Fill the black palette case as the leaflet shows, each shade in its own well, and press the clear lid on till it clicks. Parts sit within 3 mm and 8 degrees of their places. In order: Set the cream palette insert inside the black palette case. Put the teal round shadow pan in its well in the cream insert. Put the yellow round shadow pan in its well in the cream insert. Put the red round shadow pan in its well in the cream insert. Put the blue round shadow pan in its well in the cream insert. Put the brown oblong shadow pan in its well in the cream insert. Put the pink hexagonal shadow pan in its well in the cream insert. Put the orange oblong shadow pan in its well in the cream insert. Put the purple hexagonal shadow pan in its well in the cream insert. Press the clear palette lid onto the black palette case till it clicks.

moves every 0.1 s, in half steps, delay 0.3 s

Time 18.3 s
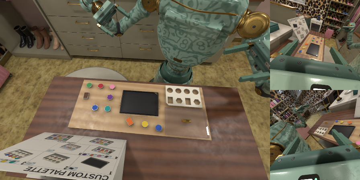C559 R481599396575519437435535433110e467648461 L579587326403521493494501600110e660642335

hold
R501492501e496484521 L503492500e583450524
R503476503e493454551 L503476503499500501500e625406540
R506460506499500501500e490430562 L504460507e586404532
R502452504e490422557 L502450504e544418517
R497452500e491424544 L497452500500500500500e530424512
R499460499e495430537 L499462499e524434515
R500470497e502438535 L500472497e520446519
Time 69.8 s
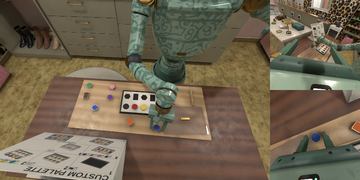C559 R524667292488590458403498524047e495636375 L613573336414521453452502588110e700610397

R499500501500500500460
R500500500500500500460
R500500500500500500490
R500500500500500500490
R500500500500500500490
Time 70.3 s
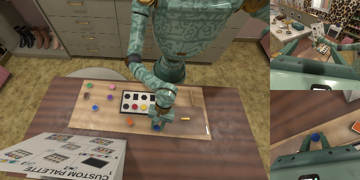C559 R524668292488590458403498524032e495637376 L613573336414521453452502588110e700610397

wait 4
R499476501500506500500
R494454506500512500500
R469452523500522500500
R440464542500530500500
R422484556500534500500e495530540
R415496563501536501500
R414500564501536501500
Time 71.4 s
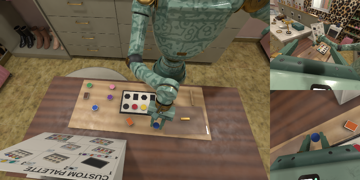C559 R521660294484590459406498533032e496637376 L613573336414521453452502588110e700610397

R411502564501536501500
R412502563503536503500
R419502561502534504500
R437508548500524503500
R455514532501514501500
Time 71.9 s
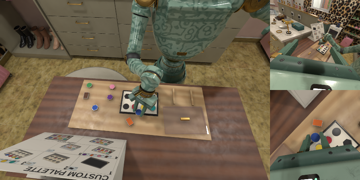C559 R499658311473590466421499562032e493645389 L613573336414521453452502588110e700610397

R475522518
R490528507500502500500
R499520501
hold
hold
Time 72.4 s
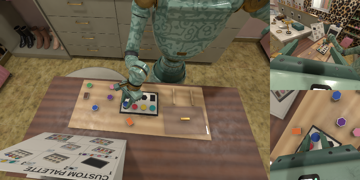C559 R484661322466590472434498575032e490649398 L613573336414521453452502588110e700610397

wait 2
R501500499
hold
R501502499
R500504500
R500506500
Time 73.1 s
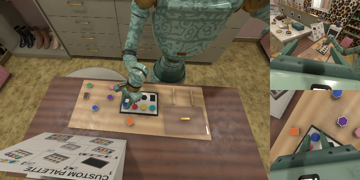C559 R484664322466590472434498575032e488649399 L613573336414521453452502588110e700610397

R500510500
R499510501
R500508500
R500504500
hold
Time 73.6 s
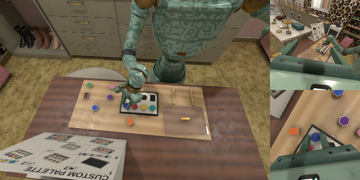C559 R484665321465590472434498575032e487649399 L613573336414521453452502588110e700610397

hold
R500502500500500500510
R500502500500500500505
hold
hold
R500486500500498500500
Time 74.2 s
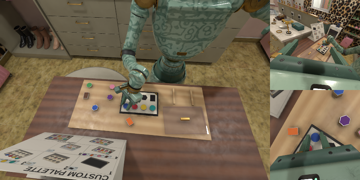C559 R484667321465590472434498575042e486649400 L613573336414521453452502588110e700610397

R500464500500492500500
R483458506501484499504
R452470515501474499500
R428486520501468499500
R420494523500466500500
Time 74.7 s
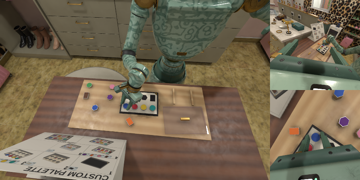C559 R484663321466590471432498574037e487648399 L613573336414521453452502588110e700610397

R421496524500466500500e421472557
R423498523501466499500e436472555
R420498523501466499500e443470554
R420498523500466500500e453472549
R423498523500466500500e464474543
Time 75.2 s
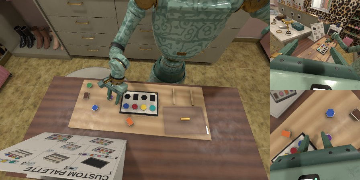C559 R466659327477590464414498551041e468643410 L612573336414521453452502588110e700610397

R421498524500466500500e470476535
R420498526501466501500e474478527
R421498524501466501500e478478517
R427498521500472500500e482480510
R440500520500484500500e487486505
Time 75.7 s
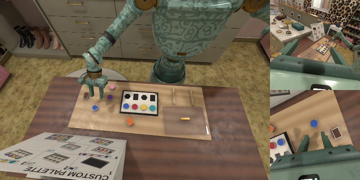C559 R444659333491591460402499520041e456635422 L613573336414521453452502588110e700610397

R459502514500492500500
R483500506
R496500502
hold
hold
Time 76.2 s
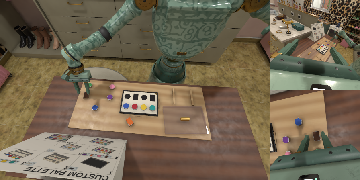C559 R427660339501591459400500499041e452631425 L612573336414521453452502588110e700610397

hold
hold
hold
R501498499
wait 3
R503516500501500501500
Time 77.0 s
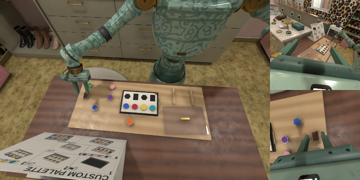C559 R426660339500591459400500499041e451631425 L613573336414521453452502588110e700610397

R504532498
R504534498
R501530501
R501522501
R500510500
hold
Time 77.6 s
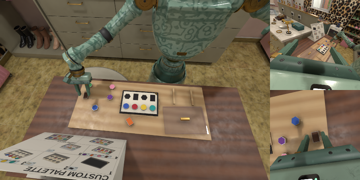C559 R427665338500592460400499499041e453633425 L613573336414521453452502588110e700610397

R500500500
R500500500501500501460
hold
hold
hold
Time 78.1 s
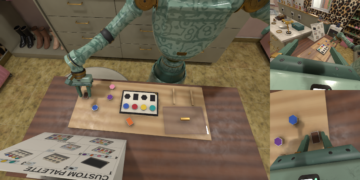C559 R427668338500592460400499499041e454634425 L613573336414521453452502588110e700610397

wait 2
R501474501
R507452501e487486499
R538452501501502499500e493492502
R575468497
R595484496500502500500
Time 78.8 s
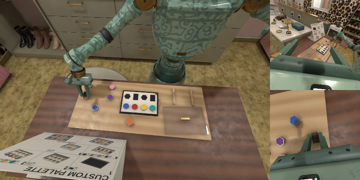C559 R427665338499592461400498499026e453633425 L612573336414521453452502588110e700610397

R603494496e513514504
R607500498500502497500e517518497
R606502496e517516491
R605500498e515514484
R607500498499502499500e518516478
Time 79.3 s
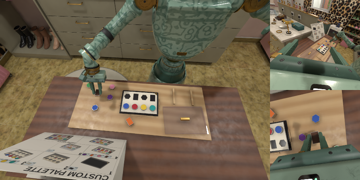C559 R450658337498592460400498501026e454633426 L613573336414521453452502588110e700610397

R603500496e521518470
R603500496501502499500e527520463
R605500498501502499500e536522457
R602498498500502500500e541522454
R603500496e548524452
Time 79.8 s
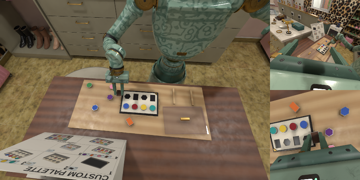C559 R479658336497591460400499504026e459638421 L613573336414521453452502588110e700610397

R603500496500502500500e557524449
R602498498e564524450
R595498496500502497500e566522457
R572504497500502497500e553516473
R548512499
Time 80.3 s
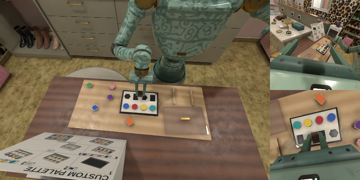C559 R507658334496591460400498506026e471644408 L613573336414521453452502588110e700610397

R525522499
R508528500
R501520501
hold
hold
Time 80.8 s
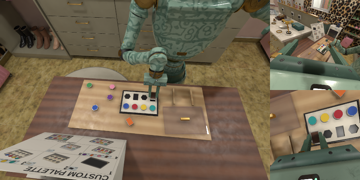C559 R522662334496591460400499507026e483648402 L613573336414521453452502588110e700610397

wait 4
R500500503
hold
hold
hold
R499500499500502500500
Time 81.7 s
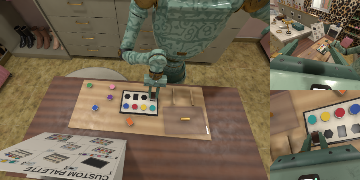C559 R522663334496591460400499507026e482648404 L613573336414521453452502588110e700610397

R499504499
R500506500
R500508500
R500510500
R500508500
R500504500
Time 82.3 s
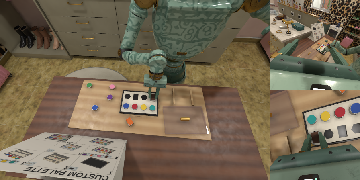C559 R522664334496591460400499507026e482648404 L613573336414521453452502588110e700610397

hold
hold
R499500501500500500510
R499500501500500500505
hold
hold
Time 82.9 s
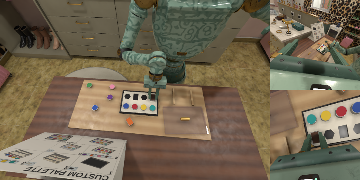C559 R522666334496591460400499507026e481648404 L613573336414521453452502588110e700610397

R500494500
R499476501500504500500
R493458504500508500514
R459464514501514501500e503504506
R424480524503522500500e475500529
